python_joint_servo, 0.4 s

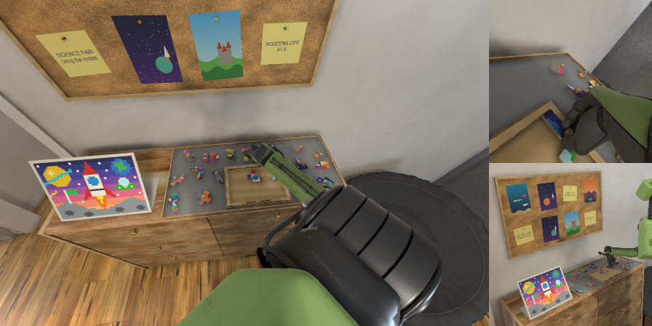R joints -2 36 98 -104 104, 372 -471 37, 4 -1 -100, -26 -97 0, 13, tips 15 33 125, 24 60 126, 6 62 125, -10 40 63. Torso joints 914. Base. Head -40 52. Camera 108 -49 712, 47 -39 -79, -64 -77 0
arm.servo_j([-0.027, 0.631, 1.707, -1.813, 1.817])
arm.gripper.move(0.013)
arm.move_thumb(0.015, 0.033, 0.125)
arm.move_index(0.024, 0.060, 0.126)
arm.move_middle(0.006, 0.062, 0.125)
arm.move_ring(-0.010, 0.040, 0.063)
torso.move(0.914)
base.move(0.000, 0.000, 0.000)
head.move(-0.696, 0.908)

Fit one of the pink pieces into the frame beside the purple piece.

arm.servo_j([-0.025, 0.640, 1.725, -1.832, 1.816])
arm.move_index(0.024, 0.061, 0.126)
arm.move_middle(0.006, 0.061, 0.125)
arm.move_ring(-0.010, 0.040, 0.066)
